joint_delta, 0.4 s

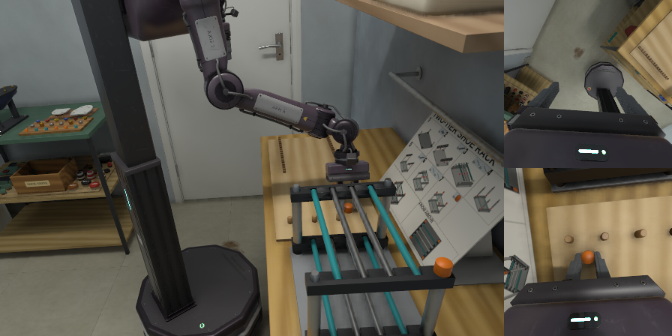R joints -1 7 22 65 35 -68 70, 316 -503 28, -19 -28 -94, -83 56 0, 24. L joints 105 61 -118 125 -74 -2 152, 371 244 333, 0 0 -100, 0 -100 0, 110. Torso joints 946. Base. Camera -328 -1053 634, 46 74 -49, 82 -56 -8

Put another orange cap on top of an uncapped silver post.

R469515486577531439476492 L500500500501500500500500 B500500500
